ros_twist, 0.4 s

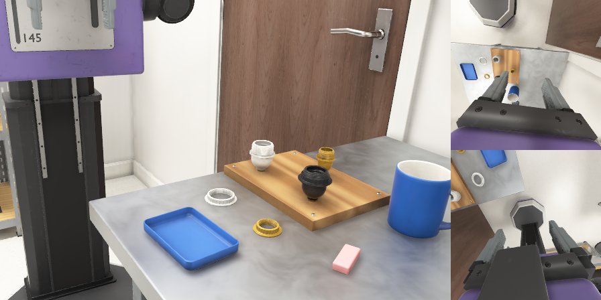R 358 -23 277, 0 0 -100, 0 -100 0, 94. L 393 437 371, 0 0 -100, 3 100 0, 70. Camera 1071 -159 338, -81 47 -35, 48 87 4

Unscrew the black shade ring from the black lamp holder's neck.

right_twist: {linear: {x: 0.000, y: 0.000, z: 0.000}, angular: {x: 0.00, y: 0.00, z: 0.00}}
right_gripper: {position: 0.094}
left_twist: {linear: {x: 0.106, y: -0.083, z: -0.125}, angular: {x: 0.00, y: 0.00, z: -1.39}}
left_gripper: {position: 0.070}
